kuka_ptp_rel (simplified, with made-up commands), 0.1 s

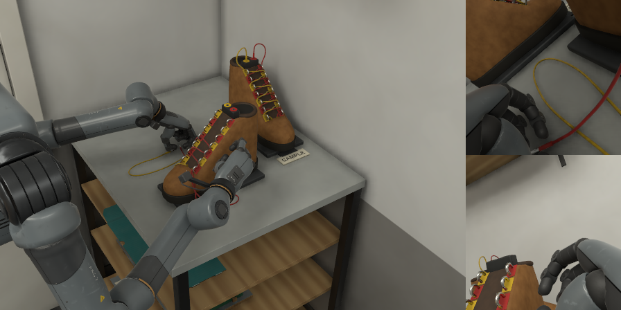R joints 1 20 -27 100 -14 4 83, 598 -57 152, 47 82 -31, 80 -24 55, 3, tips 17 33 107, 25 60 109, 6 44 75, -13 40 67. L joints 16 26 -22 94 19 -64 20, 621 217 6, -1 0 -100, -99 15 0, 5, tips 17 -31 107, 25 -62 109, 6 -44 73, -13 -40 65. Torso joints 662. Base. Camera -100 -944 951, 51 64 -58, 78 -62 0

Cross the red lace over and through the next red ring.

R: PTP_REL {A1 0.07, A2 -0.38, A3 -0.04, A4 -0.35, A5 -0.02, A6 0.12, A7 -0.25}
R: GRIP(3.0)
L: PTP_REL {A1 -0.19, A2 -0.14, A3 -0.18, A4 0.31, A5 -0.36, A6 -0.14, A7 0.25}
L: GRIP(6.2)
